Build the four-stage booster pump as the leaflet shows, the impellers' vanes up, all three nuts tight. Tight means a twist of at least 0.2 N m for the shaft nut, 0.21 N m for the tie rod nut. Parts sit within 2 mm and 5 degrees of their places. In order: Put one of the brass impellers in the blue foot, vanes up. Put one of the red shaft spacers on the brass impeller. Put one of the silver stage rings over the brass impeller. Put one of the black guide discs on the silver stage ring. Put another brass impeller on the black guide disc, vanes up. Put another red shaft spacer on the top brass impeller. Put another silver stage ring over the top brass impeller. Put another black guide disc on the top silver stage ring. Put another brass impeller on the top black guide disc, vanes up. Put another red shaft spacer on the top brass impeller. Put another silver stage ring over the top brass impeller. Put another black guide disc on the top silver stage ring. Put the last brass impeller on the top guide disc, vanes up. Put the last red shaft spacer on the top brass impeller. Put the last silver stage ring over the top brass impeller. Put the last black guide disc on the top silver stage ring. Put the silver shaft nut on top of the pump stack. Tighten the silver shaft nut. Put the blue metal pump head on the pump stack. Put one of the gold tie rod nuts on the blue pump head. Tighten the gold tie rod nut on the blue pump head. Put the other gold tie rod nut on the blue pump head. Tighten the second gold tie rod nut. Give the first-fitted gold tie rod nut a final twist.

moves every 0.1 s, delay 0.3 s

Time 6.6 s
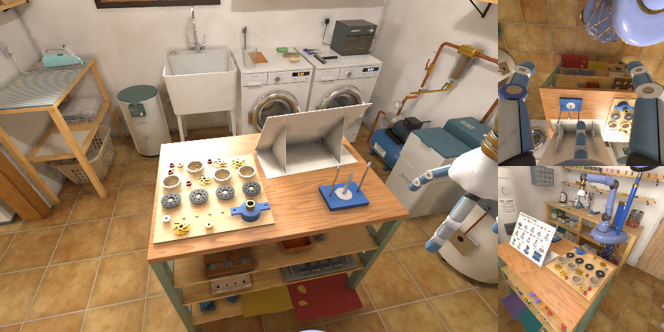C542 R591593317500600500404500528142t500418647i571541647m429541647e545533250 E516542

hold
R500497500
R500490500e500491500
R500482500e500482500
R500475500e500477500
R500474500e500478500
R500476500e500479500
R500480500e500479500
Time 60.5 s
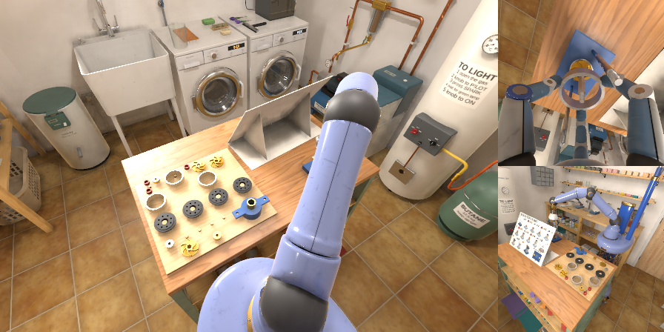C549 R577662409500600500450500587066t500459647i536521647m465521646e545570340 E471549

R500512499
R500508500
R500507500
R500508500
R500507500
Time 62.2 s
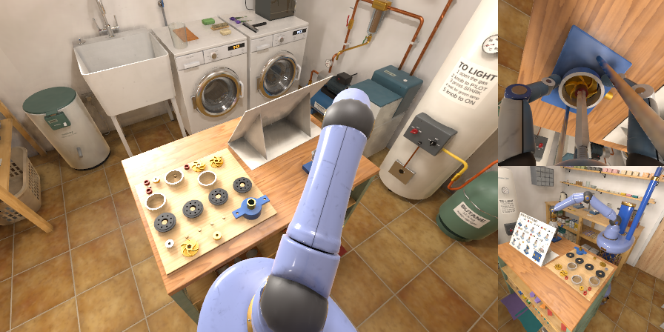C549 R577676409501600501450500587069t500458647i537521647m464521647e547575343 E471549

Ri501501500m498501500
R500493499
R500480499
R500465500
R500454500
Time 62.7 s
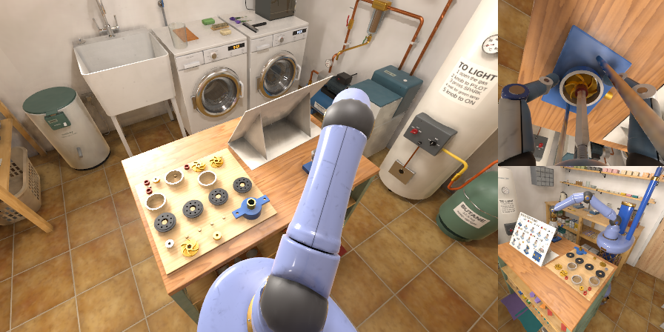C549 R577675409500600501450500587076t500454647i540523647m461523647e547575343 E471549

R500448500
R500446499
R498446499
R496447499
R485456496
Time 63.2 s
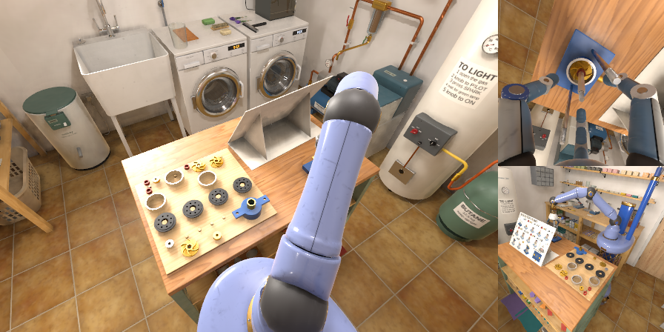C549 R577652409501600501450499587076t500454647i540523647m461523647e544565338 E471549

R468472491
R454488488
R448497487
R448501486499500501500
R448502486
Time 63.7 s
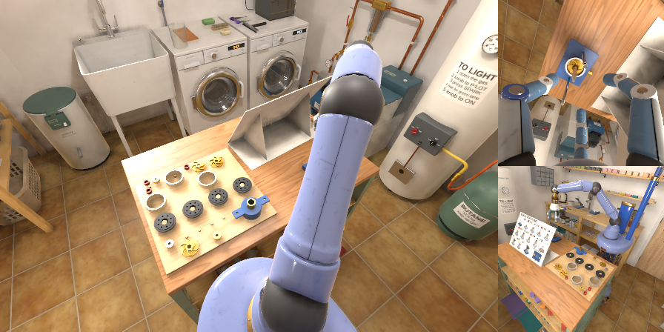C549 R565634406501600501450499587076t500454647i540523647m461523647e537555330 E471549

R448503486
R448503486
R448502486
R448502486
R447503486
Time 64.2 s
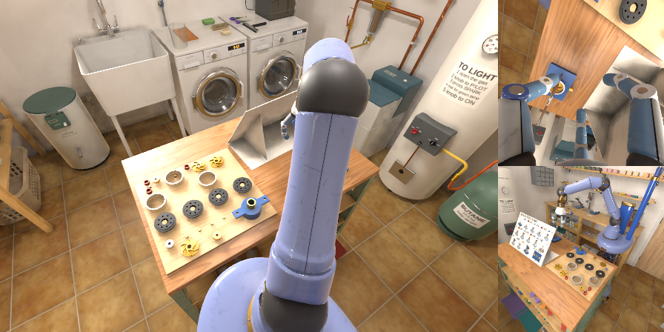C549 R537635399500600501450499587076t500454647i540523647m461523647e525546322 E471549

R447503486
R448502487
R449503486
R455502488499500500500
R464501490
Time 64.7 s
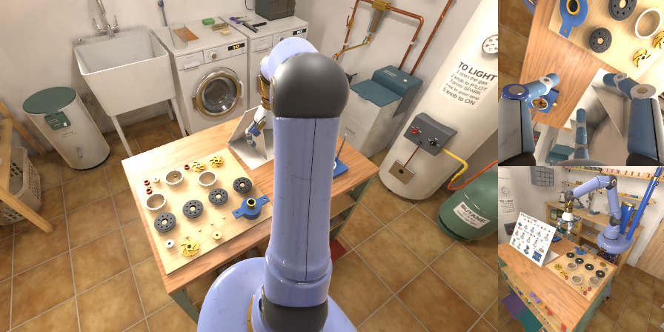C549 R510636392500600501450499587076t500454647i540523647m461523647e516542316 E471549

R477501494499500501500
R490501497
hold
hold
hold
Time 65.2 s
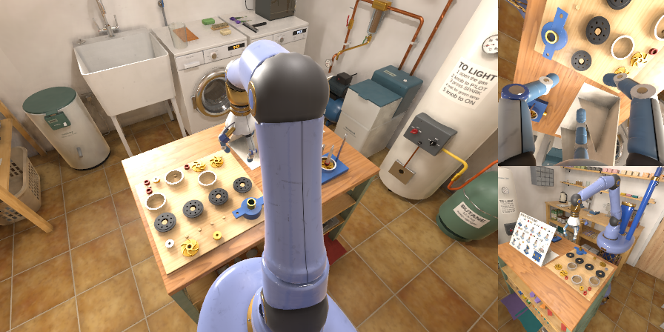C549 R494637388500600500450500587076t500454647i540523647m461523647e511541315 E471549

R500514500t500499500i501500500m499500500
R500529500
R500542500
R500548500
R501546500
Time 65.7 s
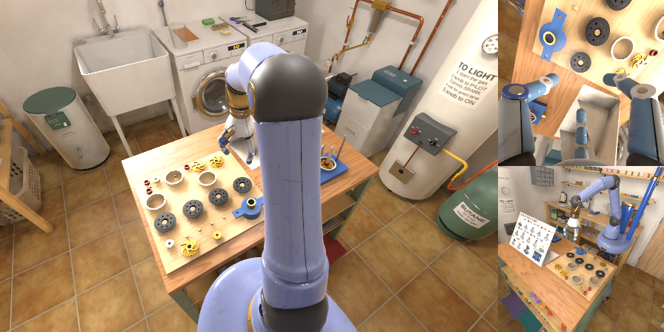C549 R494643388500600500450500587077t500453647i540523647m460523647e510543317 E471549

R501541500
R500537500
R500536499
R500533500
R500528500
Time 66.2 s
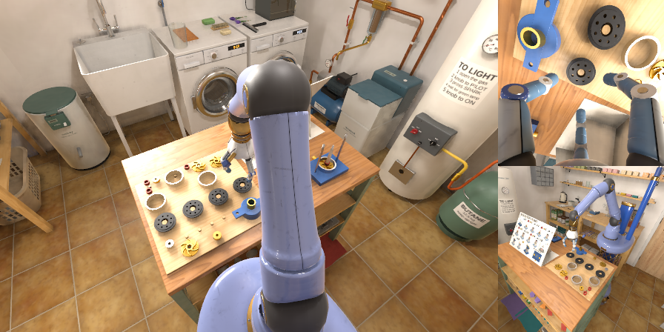C549 R494666387500600499450500587077t500453647i540523647m460523647e508550328 E471549

R500516500
hold
hold
hold
R500506500
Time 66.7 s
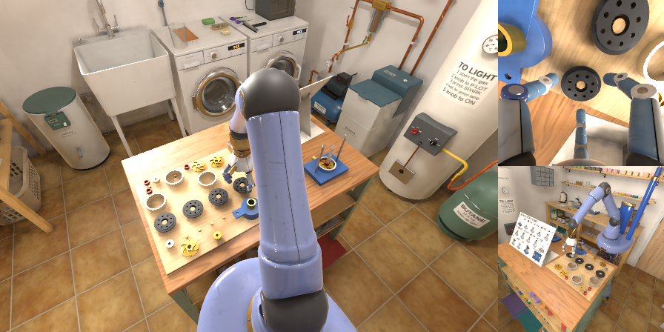C549 R494677387500600500450500587077t500453647i540523647m460523647e507555333 E471549

R499511499
R499512499
R500509500
R501506500
R500502500
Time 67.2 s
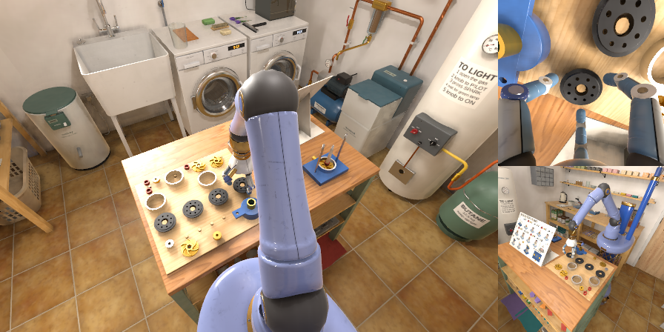C549 R494681387500600500450500587077t500453647i540523647m460523647e507557335 E471549

hold
hold
Rt500503500i497499500m502499500
Rt500505500i496498500m504498500
Rt500505500i495498500m504498500
Rt500505500i496497500m504498500
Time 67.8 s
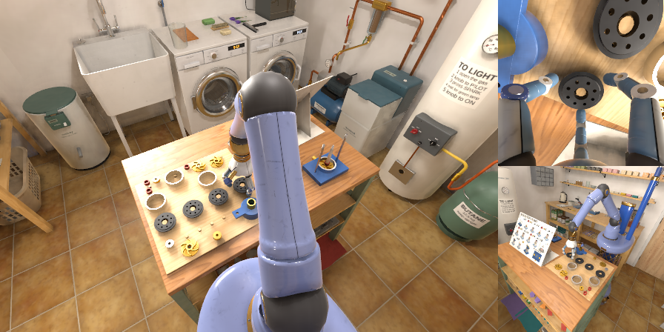C549 R494682387500600500450500587077t500453647i540523647m460523647e506558336 E471549

Rt500501500i500499500m501500500
Rt500503499i496497499m505497499
R500499500t500507498i491495498m509494498
R500495500t500510498i487493497m512493497
R500488500
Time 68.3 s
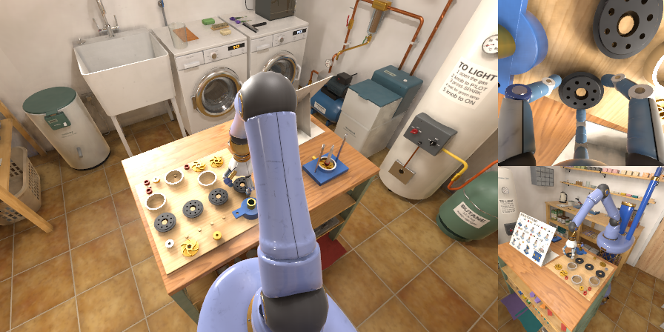C549 R494682387500600500450500587070t500458647i537521647m463522647e506558336 E471549

R500480499
R501473499
R503462500
R505453502
R512449503
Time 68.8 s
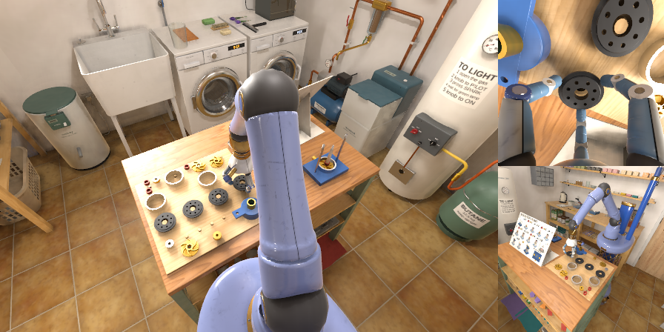C549 R494676387500600500450500587067t500459646i536521646m464521646e507554331 E471549

R520452505
R529457508
R537464510
R544472511
R547479512
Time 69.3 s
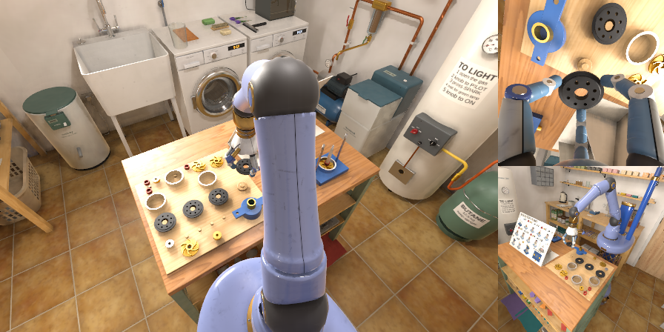C549 R500653389499600500450499587067t500459646i536521646m464521646e513545321 E471549

R549485513
R550488514
R551488514
R551488513
R551489513
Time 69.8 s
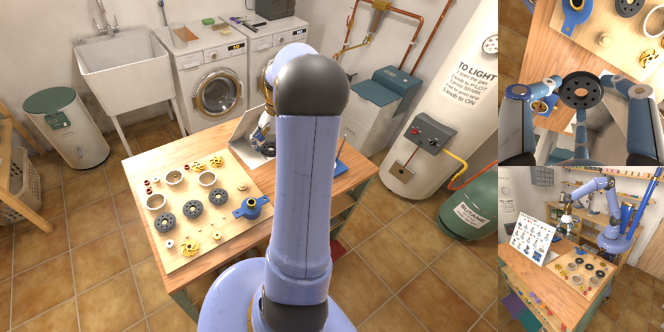C549 R524640395499600500450500587067t500459646i536521646m464521646e521545321 E471549

R551488513501499499500
R551488513
R550488513
R550489513
R548489512
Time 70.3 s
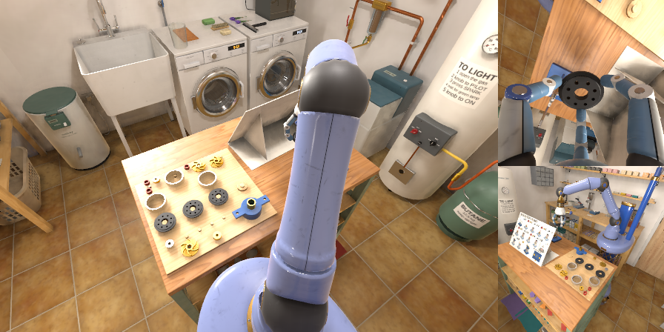C549 R548635401500600500450500586067t500459646i536521646m464521646e529549325 E471549

R540491510
R529494507
R515497504
hold
R500499500
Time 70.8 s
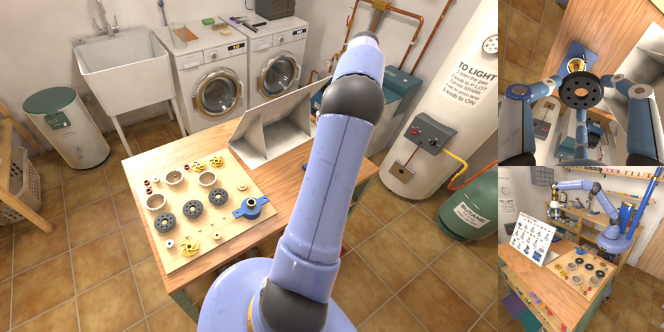C549 R574629407500600500449500586066t500459646i536521646m464521646e542560334 E471549

hold
R500501500
R500511502i488495497m510493498
R501522503
R501530504
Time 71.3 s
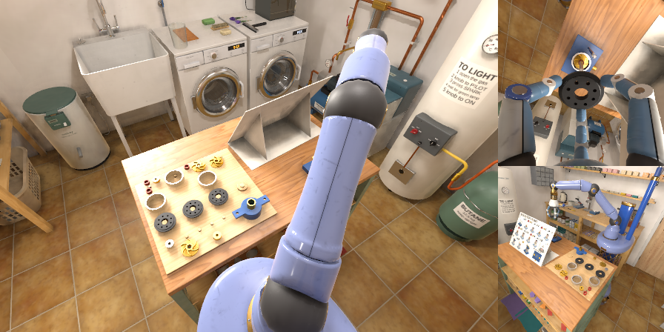C549 R576628408500600500449500586066t500459646i536521646m464521646e543561334 E471549

R501533502
R500533501
R500532500
R500525500
R500518500
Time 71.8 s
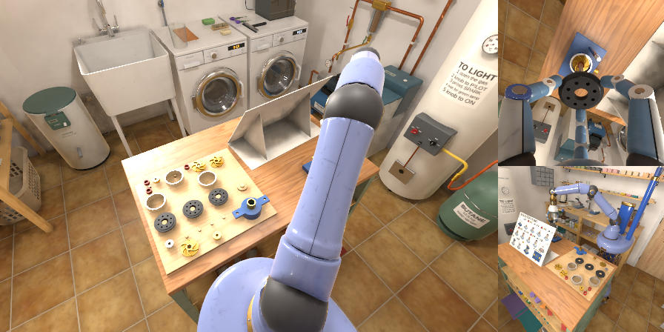C549 R577643409500600500449500586066t500459646i535521646m464520646e544564337 E471549

R500514500i490493498m512494498
R500513500
R500508500
hold
hold
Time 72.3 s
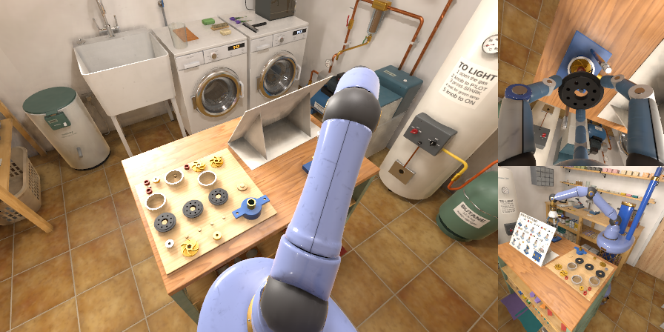C549 R577654409500600500449500586066t500459646i536521646m464520646e544567339 E471549

hold
R500508500
R499518500
R499527500
R500530500
R500530500
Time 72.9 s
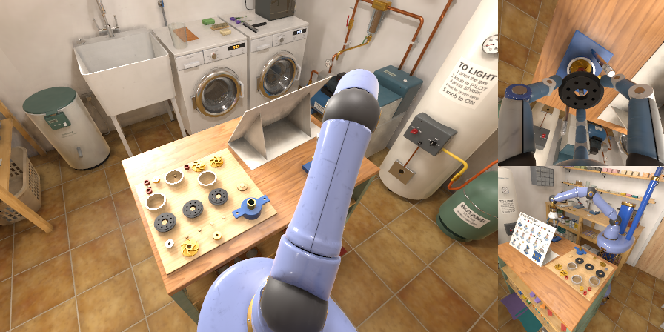C549 R577657409500600500449500586066t500459646i536521646m464521647e545568340 E471549

R500529499
R500522499
R500515500
R500510500
R500508500
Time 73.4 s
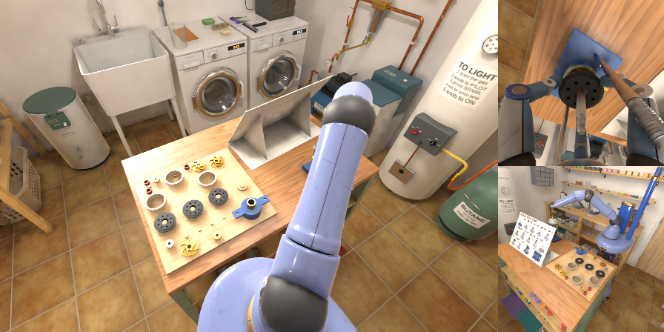C549 R577672409500600500449500586066t500459646i536521646m464521647e546574343 E471549

R500504500
Ri488495497
hold
hold
Rt500504499i494497499m506497499
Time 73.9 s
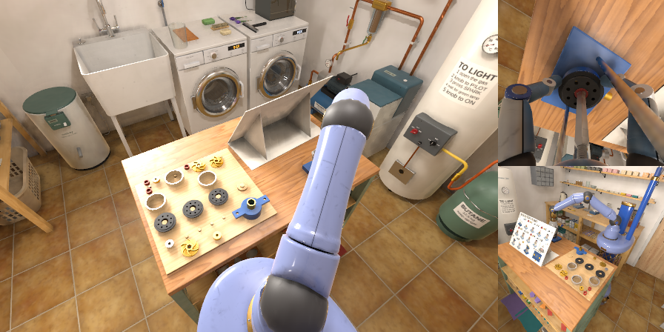C549 R577676409500600500449500586066t500459646i536521646m464521647e546576344 E471549

Rt500499500i500499500m501500500
Ri501500500m499501500
Rt500499500i501501500m499501500
Rt500498500i502501500m498501500
Rt500497500i502501500m498501500
R500500500i502501500m498501500
hold
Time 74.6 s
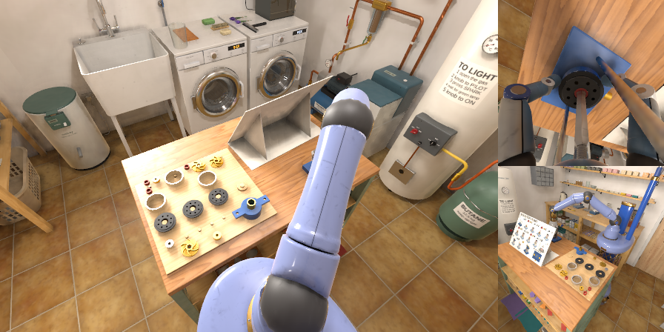C549 R577676409500600500449500586071t500457646i538522646m462522647e546576344 E471549

R500493500
R500479500
R500464500
R500452499
R500446499
R500444499
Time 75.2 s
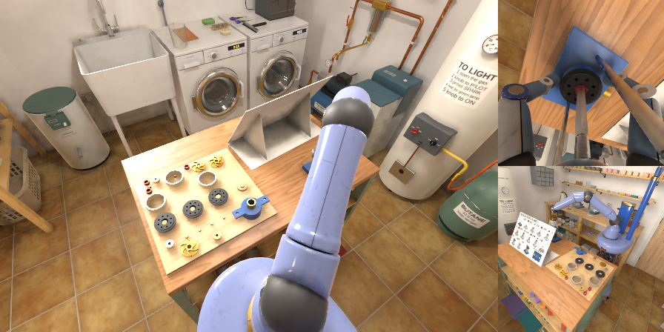C549 R577671409500600500449500586075t500455646i539523646m461523647e546572342 E471549

R500444500
R500444500
R498444500
R496445499
R488447499499499500500
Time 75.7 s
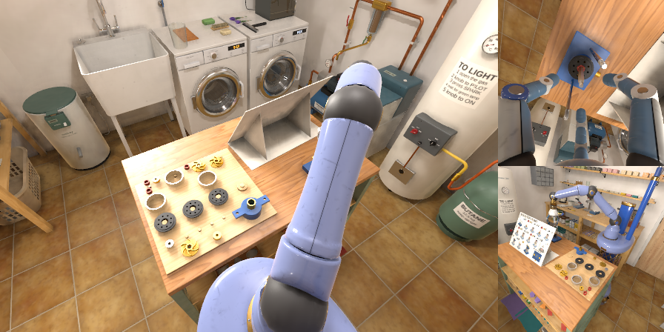C549 R577642409500600501449500586075t500454646i539523646m461523647e543563336 E471549

R478451500499498500500
R466460501500494500500
R456471501500487500500
R448483501499484501500
R444493501499484501500
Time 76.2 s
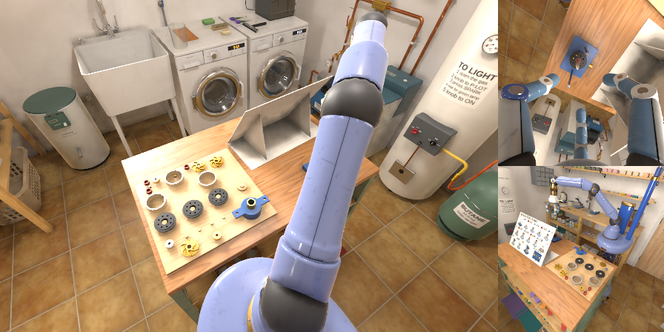C549 R570615409501600500448500585075t500454646i539523646m461523647e539558333 E471549

R444500501500485500500
R444501501500486500500
R444501501500487501500
R444502501499487501500
R444502501500486500500
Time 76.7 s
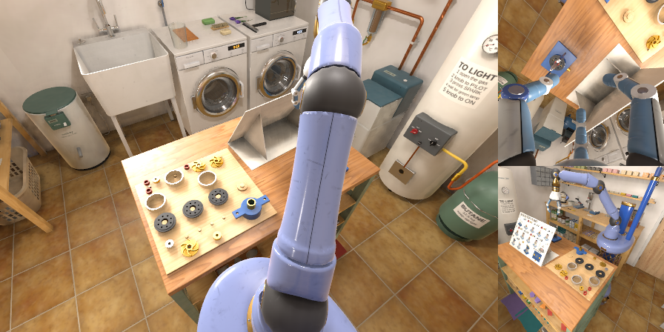C549 R543609410501600501427500568075t500454646i539523646m461523647e527552330 E471549

R444502501500486500500
R444502501500486501500
R444502501500486501500
R444502501500486501500
R444502501500487500500
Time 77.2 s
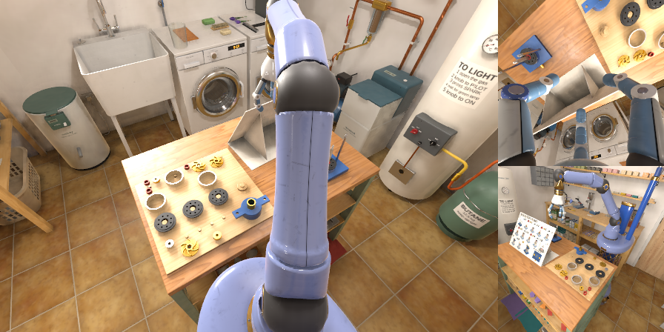C549 R513610411501600500412501548075t500454646i539523646m461523647e517551330 E471549

R445502501500487500500
R445502501500486501500
R451502501500487501500
R461502501500490501500
R475501500500494501500
